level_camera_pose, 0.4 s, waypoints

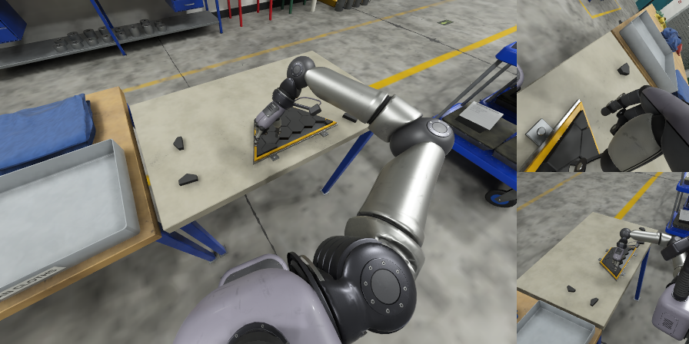R 26 407 378, 0 100 0, -88 0 -48, 44, tips 12 1 105, 12 78 105, 5 36 62, -8 33 55. Base. Head -21 58. Camera 473, 0 85 53, 100 0 0
R507602344500600500412500452044t500500500i500500500m500500500r500500500 B500500500 E500500

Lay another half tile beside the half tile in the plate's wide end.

R472603328499600500409500459045t500499500i500501500m500500499
